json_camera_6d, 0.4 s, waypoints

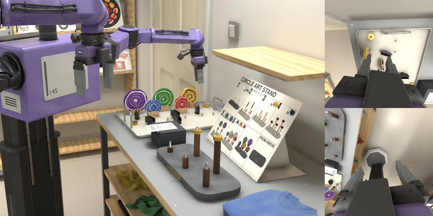R -188 -57 1197, 0 95 30, -60 24 -76, 94. L 183 -140 2107, 11 95 30, 16 28 -95, 44. Base. Camera 665, 0 -95 -30
{"right": {"position": [-0.188, -0.057, 1.197], "rotation": [0.799, 0.181, -0.573, -0.601, 0.241, -0.762], "gripper": 0.094}, "left": {"position": [0.183, -0.140, 2.107], "rotation": [0.981, -0.155, 0.117, 0.158, 0.284, -0.946], "gripper": 0.044}, "base": [0.000, 0.000, 0.000]}

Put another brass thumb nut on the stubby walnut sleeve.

{"right": {"position": [-0.188, -0.058, 1.197], "rotation": [0.799, 0.182, -0.573, -0.601, 0.241, -0.762], "gripper": 0.094}, "left": {"position": [0.224, -0.124, 2.166], "rotation": [0.918, -0.235, 0.318, 0.378, 0.279, -0.883], "gripper": 0.044}, "base": [0.000, 0.000, 0.000]}
